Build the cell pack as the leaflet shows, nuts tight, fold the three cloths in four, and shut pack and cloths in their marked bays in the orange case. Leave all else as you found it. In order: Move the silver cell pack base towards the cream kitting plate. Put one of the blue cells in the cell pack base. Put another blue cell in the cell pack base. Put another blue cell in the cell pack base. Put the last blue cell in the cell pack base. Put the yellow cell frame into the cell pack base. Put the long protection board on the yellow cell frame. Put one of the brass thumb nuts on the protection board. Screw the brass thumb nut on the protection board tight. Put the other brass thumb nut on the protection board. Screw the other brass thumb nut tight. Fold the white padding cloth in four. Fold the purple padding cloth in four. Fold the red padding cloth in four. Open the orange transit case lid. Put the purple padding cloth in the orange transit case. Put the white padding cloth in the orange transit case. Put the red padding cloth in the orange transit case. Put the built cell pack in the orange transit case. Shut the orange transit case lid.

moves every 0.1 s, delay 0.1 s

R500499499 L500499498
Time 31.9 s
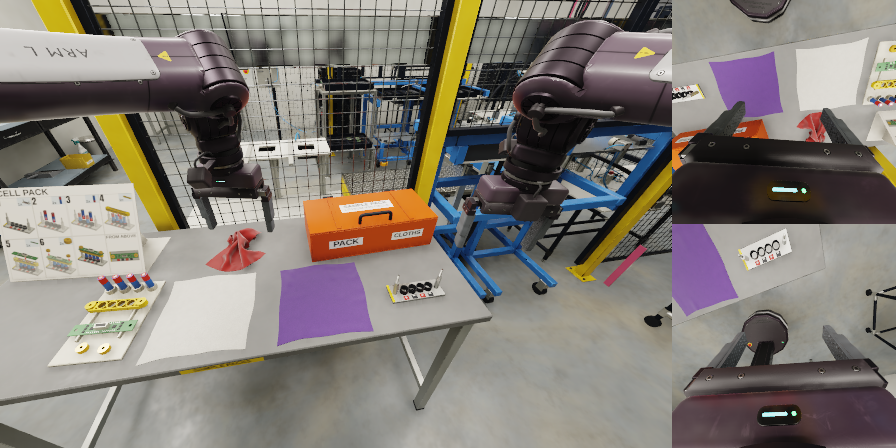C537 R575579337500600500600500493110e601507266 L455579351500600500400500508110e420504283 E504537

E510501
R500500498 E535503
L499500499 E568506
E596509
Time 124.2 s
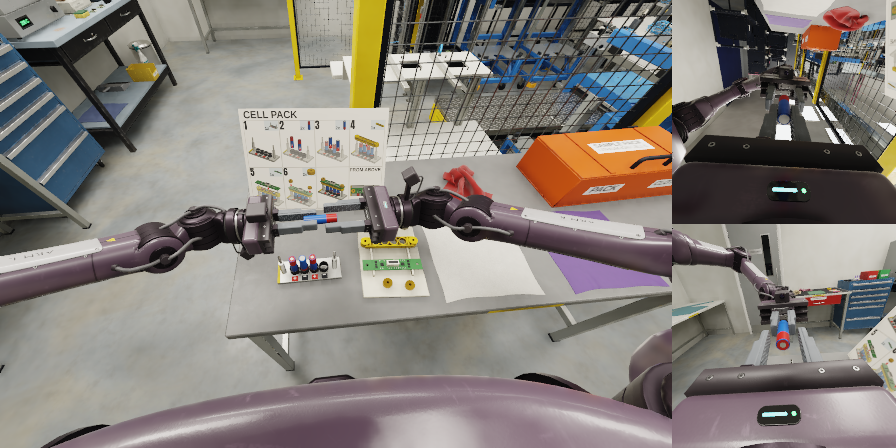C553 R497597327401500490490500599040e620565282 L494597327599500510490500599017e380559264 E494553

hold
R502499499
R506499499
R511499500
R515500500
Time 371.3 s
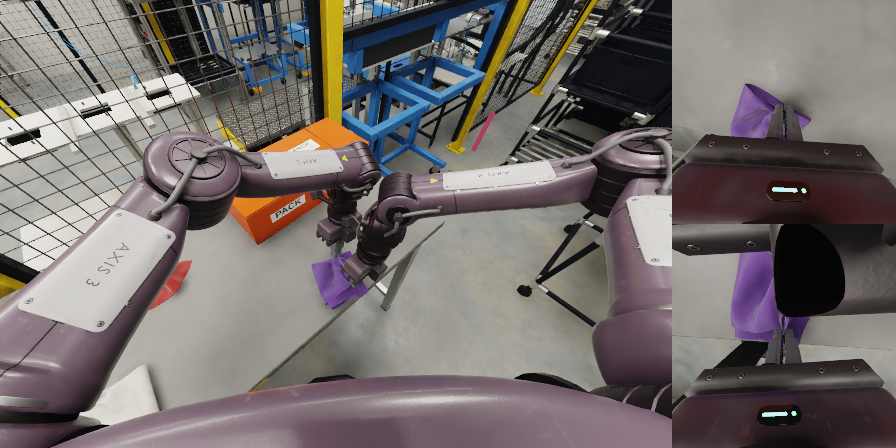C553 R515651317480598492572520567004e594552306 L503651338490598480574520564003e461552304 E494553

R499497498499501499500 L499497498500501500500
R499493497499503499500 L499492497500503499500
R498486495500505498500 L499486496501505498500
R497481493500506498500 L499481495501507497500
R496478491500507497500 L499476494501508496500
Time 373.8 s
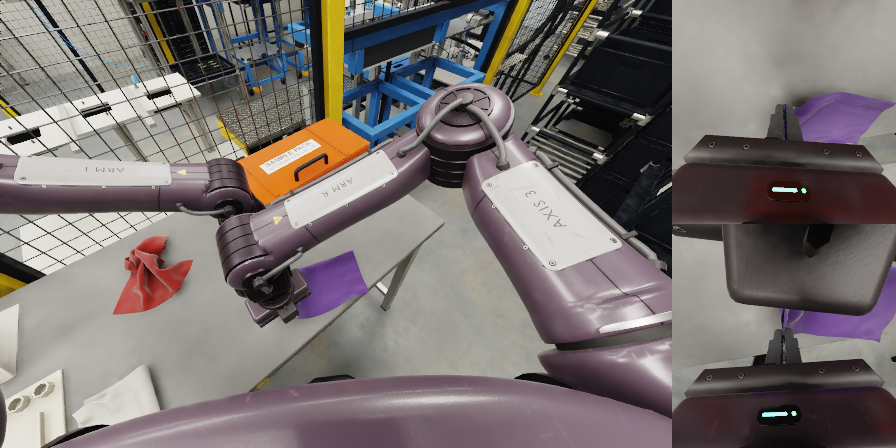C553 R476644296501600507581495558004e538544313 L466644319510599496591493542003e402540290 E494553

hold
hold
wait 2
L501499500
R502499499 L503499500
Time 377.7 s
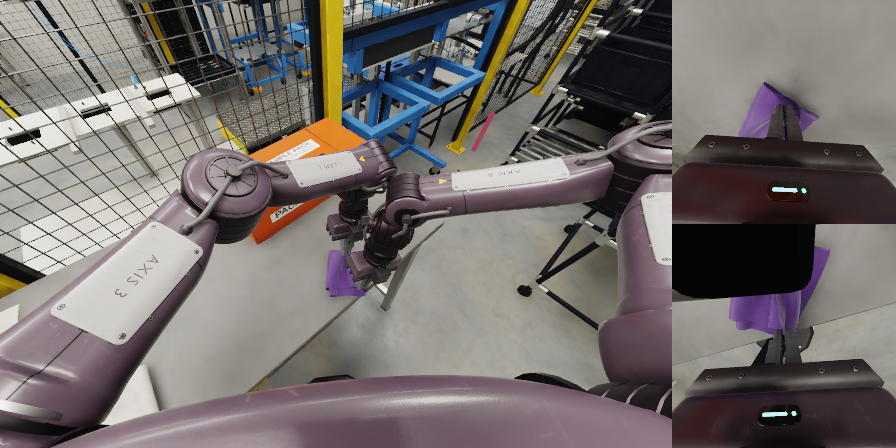C553 R519651315481598490591521536004e596549305 L509651339490597480592517536003e469556301 E494553

R497481500503497498500 L494481499503497498500e482480506
R497473500504495497500 L491473499503495498500e478470505
R497466501504494496500 L491464499504494498500e475464503
R498461502504494495500 L491459499504493497500e475461499
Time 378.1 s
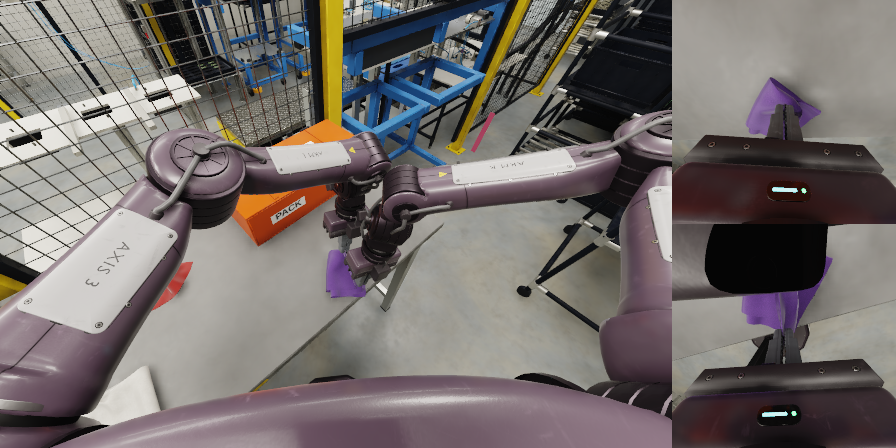C553 R518644315484598494589517541004e595545306 L508645339493598483590514541003e461549303 E494553

R498457504504493496500 L491455502504493497500e478462496
R499457505503492496500 L492455502503493497500e482469495
R500457506503493496500 L493455503503492498500e487469492
R501457507503493497500e494466492 L494454504503492498500e491469490
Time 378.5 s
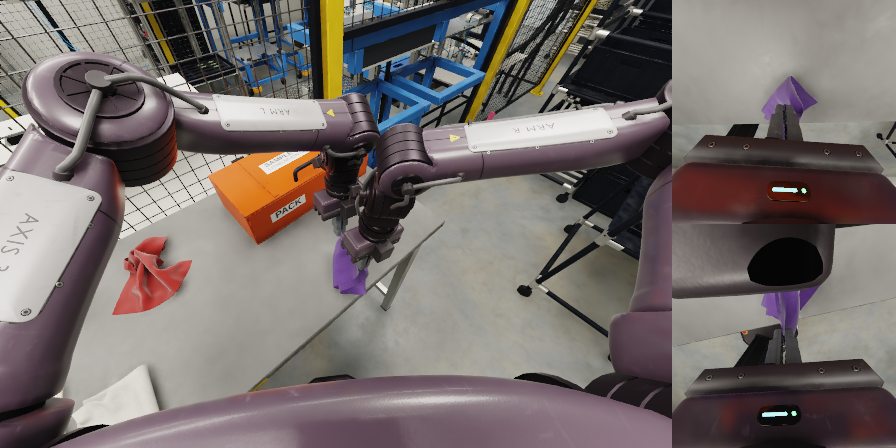C553 R518625318490600498585509551004e593534305 L505625340499599488586507550003e451532302 E494553

R501456507503492497500e492459487 L494454505502492498500e493469488
R501456508503493497500e491461486 L494454505502492498500e495472488
R501462507502494497500e492469487 L494460503502494498500
R501468506501495497500e492473487 L495467503502495499500e498483491
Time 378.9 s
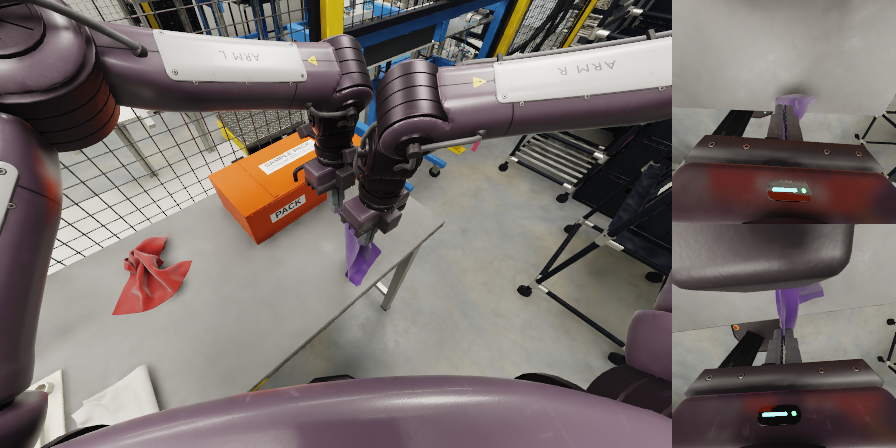C553 R518606322494600502580503560004e591518299 L503606342504600491580503561003e446518297 E494553

R501477504501496498500e493481490 L496478502502496500500e502486492
R500485502501497499500e496490495 L497486501501497500500e502490494
R500493500 L498493500e502495497
hold
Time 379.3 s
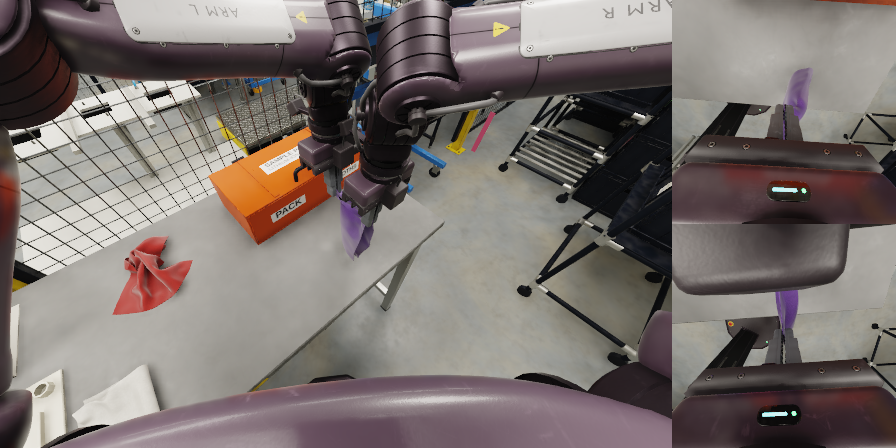C553 R519595324497600504575500566004e589509295 L502595344505600493576500565003e446512294 E494553

hold
hold
hold
hold
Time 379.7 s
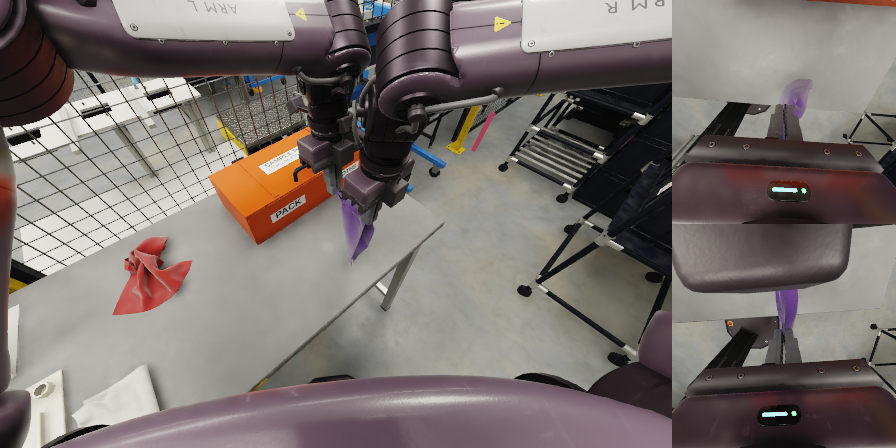C553 R519595324497600504575500566004e588509294 L502595344505600493576500565003e446512294 E494553

hold
hold
hold
hold
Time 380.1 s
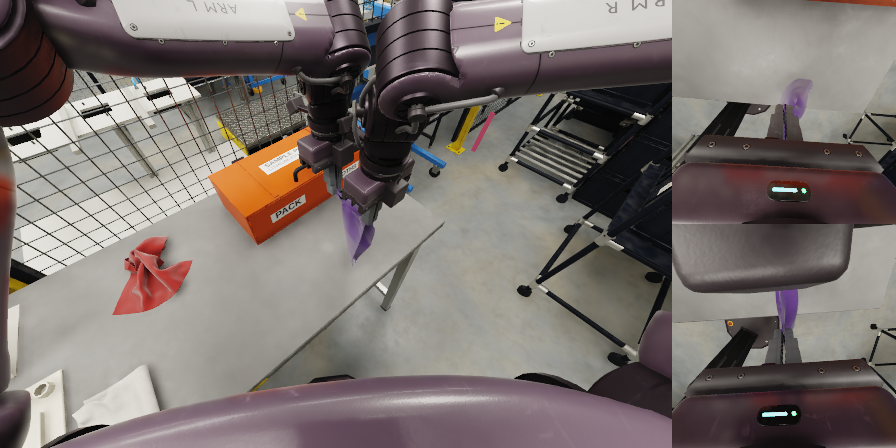C553 R519595324497600504575500566004e588509294 L502595344506600493576500565003e446512294 E494553

hold
hold
hold
hold
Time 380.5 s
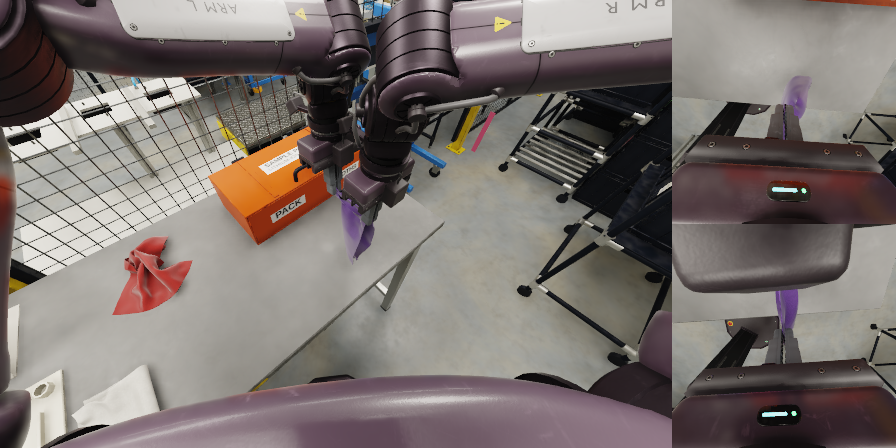C553 R519595324497600504575500566004e588509294 L502595344506600493576500565003e446512294 E494553

hold
hold
hold
hold
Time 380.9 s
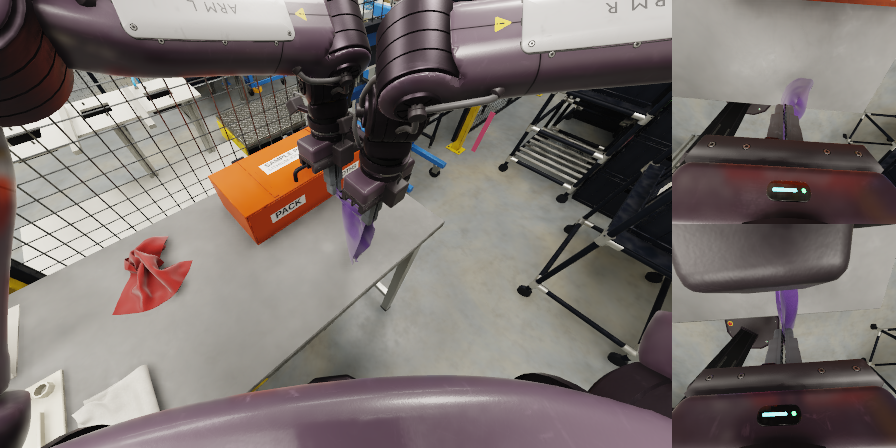C553 R519595324497600504575500566004e588509294 L502595344506600493576500565003e446512294 E494553

hold
hold
hold
hold
